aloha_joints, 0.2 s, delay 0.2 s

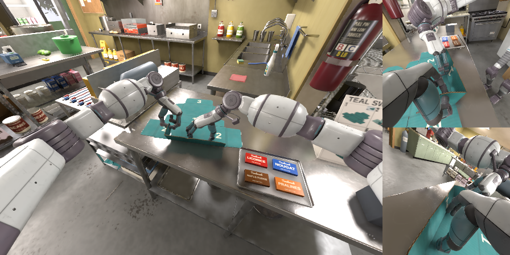R joints 92 42 -77 94 104 -58 -45, 700 -51 27, -4 9 -100, 4 100 9, 80, tips 22 8 153, 27 109 154, 6 109 154. L joints 92 28 -66 67 104 -96 -50, 742 112 56, -37 15 -91, 11 99 12, 0, tips 25 -40 131, 29 -60 133, 9 -56 79. Torso joints 473. Base. Head 0 42. Camera 201 -1 551, 74 0 -67, 0 -100 0
[1.611, 0.495, -1.147, 1.174, 1.818, -1.677, -0.870, 0.00, 0.025, -0.040, 0.131, 0.029, -0.060, 0.133, 0.009, -0.056, 0.079, 1.606, 0.729, -1.349, 1.638, 1.818, -1.015, -0.792, 0.67, 0.022, 0.008, 0.153, 0.027, 0.109, 0.154, 0.006, 0.109, 0.154, 0.473, 0.000, 0.000, 0.000, 0.001, 0.733]

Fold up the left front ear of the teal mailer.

[1.600, 0.499, -1.179, 1.155, 1.828, -1.651, -0.852, 0.00, 0.026, -0.058, 0.124, 0.032, -0.045, 0.123, 0.009, -0.055, 0.079, 1.606, 0.728, -1.360, 1.631, 1.841, -1.009, -0.818, 0.68, 0.021, 0.007, 0.153, 0.030, 0.108, 0.155, 0.006, 0.108, 0.154, 0.472, 0.000, 0.000, 0.000, 0.002, 0.733]
